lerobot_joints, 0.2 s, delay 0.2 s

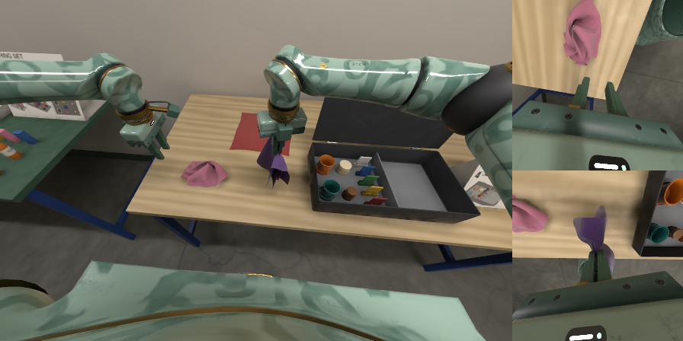R joints 97 15 -95 91 -120 103 30, 462 -26 235, 0 0 -100, 23 -97 0, 4. L joints 117 59 -124 109 -109 86 -70, 441 316 220, 0 0 -100, -100 3 0, 30. Torso joints 380. Base. Head 5 55. Camera 124 6 606, 57 5 -82, 9 -100 0
{"right_j1.pos": 97.0, "right_j2.pos": 15.2, "right_j3.pos": -95.4, "right_j4.pos": 90.6, "right_j5.pos": -120.4, "right_j6.pos": 102.9, "right_j7.pos": 29.7, "right_grip.pos": 3, "left_j1.pos": 116.6, "left_j2.pos": 58.6, "left_j3.pos": -123.5, "left_j4.pos": 109.0, "left_j5.pos": -109.0, "left_j6.pos": 86.0, "left_j7.pos": -70.2, "left_grip.pos": 27, "t1.pos": 379.9, "forward.pos": 0.0, "left.pos": 0.0, "turn_left.pos": 0.0, "pan.pos": 4.9, "tilt.pos": 55.0}

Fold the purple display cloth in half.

{"right_j1.pos": 97.0, "right_j2.pos": 15.2, "right_j3.pos": -95.4, "right_j4.pos": 90.6, "right_j5.pos": -120.4, "right_j6.pos": 102.9, "right_j7.pos": 29.7, "right_grip.pos": 0, "left_j1.pos": 116.6, "left_j2.pos": 58.6, "left_j3.pos": -123.5, "left_j4.pos": 109.0, "left_j5.pos": -109.0, "left_j6.pos": 86.0, "left_j7.pos": -70.2, "left_grip.pos": 27, "t1.pos": 379.9, "forward.pos": 0.0, "left.pos": 0.1, "turn_left.pos": 0.0, "pan.pos": 4.8, "tilt.pos": 55.0}
